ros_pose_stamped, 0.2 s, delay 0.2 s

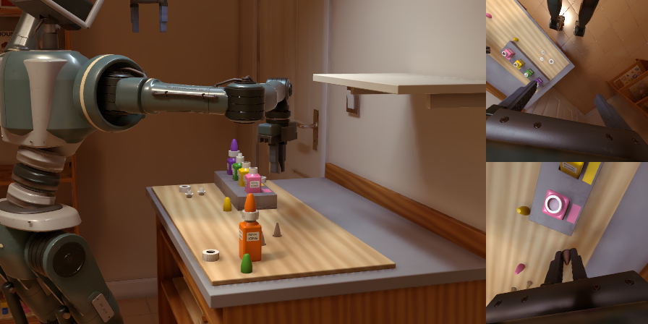R 444 -399 990, 0 -1 -100, 100 -4 0, 16. L 412 60 1359, 0 0 -100, 0 100 0, 110. Base. Camera -931 -1433 1320, 75 63 -18, 64 -77 0
right_pose: {position: {x: 0.4445, y: -0.3994, z: 0.9896}, orientation: {x: 0.720, y: 0.694, z: -0.001, w: 0.003}}
right_gripper: {position: 0.0156}
left_pose: {position: {x: 0.4119, y: 0.0597, z: 1.3593}, orientation: {x: 0.000, y: 1.000, z: 0.000, w: 0.000}}
left_gripper: {position: 0.1100}
base: {forward: 0.0000, left: 0.0000, turn_left: 0.000}

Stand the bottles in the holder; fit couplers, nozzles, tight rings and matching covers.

right_pose: {position: {x: 0.4881, y: -0.3080, z: 1.0076}, orientation: {x: 0.720, y: 0.694, z: 0.003, w: 0.000}}
right_gripper: {position: 0.0107}
left_pose: {position: {x: 0.4118, y: 0.0598, z: 1.3591}, orientation: {x: 0.000, y: 1.000, z: 0.000, w: 0.000}}
